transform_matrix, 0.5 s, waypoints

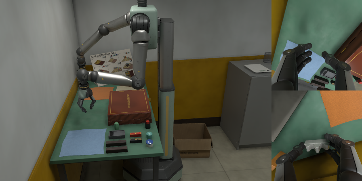R 613 -313 26, 0 1 -100, 22 97 1, 67, tips 0 -42 145, 23 29 146, 0 43 147, -23 29 146. L 439 341 125, 0 0 -100, -87 -49 0, 27, tips 0 23 145, 23 -22 147, 0 -21 146, -23 -22 147. Base. Camera 79 1654 858, 2 -91 -42, -100 -1 -4
right matrix: -0.974 0.224 -0.001 0.613 0.224 0.974 0.007 -0.313 0.002 0.006 -1.000 0.026; gripper: 0.067; thumb: 0.000 -0.042 0.145; index: 0.023 0.029 0.146; middle: 0.000 0.043 0.147; ring: -0.023 0.029 0.146
left matrix: 0.495 -0.869 -0.003 0.439 -0.869 -0.495 0.001 0.341 -0.002 0.002 -1.000 0.125; gripper: 0.027; thumb: 0.000 0.023 0.145; index: 0.023 -0.022 0.147; middle: 0.000 -0.021 0.146; ring: -0.023 -0.022 0.147
base: 0.000 0.000 0.000

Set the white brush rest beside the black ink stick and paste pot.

right matrix: -0.976 0.216 0.000 0.609 0.216 0.976 0.002 -0.303 0.000 0.002 -1.000 0.065; gripper: 0.053; thumb: 0.000 -0.035 0.144; index: 0.023 0.030 0.146; middle: 0.000 0.030 0.146; ring: -0.023 0.030 0.146
left thumb: 0.000 0.023 0.144; ring: -0.023 -0.021 0.147
